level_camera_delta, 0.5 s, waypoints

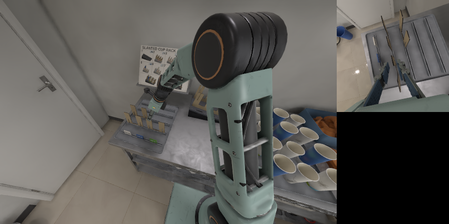R -112 538 466, -36 93 12, 32 0 95, 27. Base. Head 17 47. Camera 1570, 0 73 68, 100 0 0

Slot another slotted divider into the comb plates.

R500533500501499500500 B500500500
